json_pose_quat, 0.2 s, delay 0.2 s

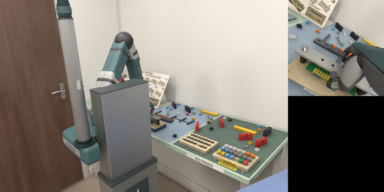R 257 -433 932, 28 1 -96, 1 -100 -1, 15, tips 16 26 106, 17 67 107, 6 45 62. Base. Camera -835 487 1518, 74 -61 -30, -65 -76 -6
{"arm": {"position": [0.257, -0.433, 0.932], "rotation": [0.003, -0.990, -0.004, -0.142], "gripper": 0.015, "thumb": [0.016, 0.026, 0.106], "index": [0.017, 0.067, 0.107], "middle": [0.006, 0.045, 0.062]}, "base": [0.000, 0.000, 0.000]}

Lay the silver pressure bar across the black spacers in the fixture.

{"arm": {"position": [0.257, -0.433, 0.928], "rotation": [0.007, -0.990, 0.001, -0.142], "gripper": 0.016, "thumb": [0.016, 0.024, 0.106], "index": [0.017, 0.069, 0.107], "middle": [0.006, 0.045, 0.063]}}
